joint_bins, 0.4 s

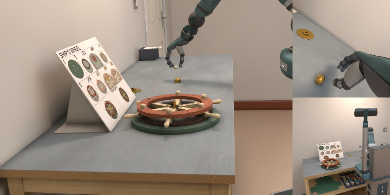R joints 21 32 107 5 0, 612 -193 81, -1 1 -100, 93 -36 -1, 32, tips 15 23 124, 24 70 125, 7 70 125. Torso joints 597. Base. Camera 341 1669 417, 22 -94 -25, -98 -21 -7

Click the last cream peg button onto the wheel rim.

155 153 87 144 128 85 128 128 128 128 128 128 128 128 128 128 128 128 128
